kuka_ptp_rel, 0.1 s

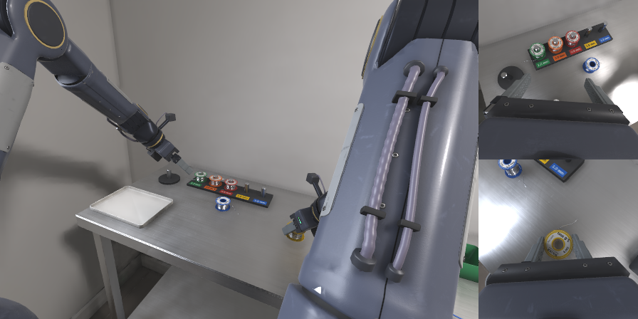R joints -8 39 -28 105 66 29 67, 548 -209 58, 44 38 -81, 65 -76 0, 54. L joints -13 39 -29 87 49 33 98, 637 204 146, 53 -36 -77, -56 -83 0, 110. Torso joints 538. Camera 5 -155 468, 90 21 -38, 26 -96 8

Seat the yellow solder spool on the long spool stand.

R: PTP_REL {A1 -3.08, A2 1.10, A3 -1.62, A4 -2.97, A5 -2.34, A6 1.18, A7 5.50}
R: GRIP(44.0)
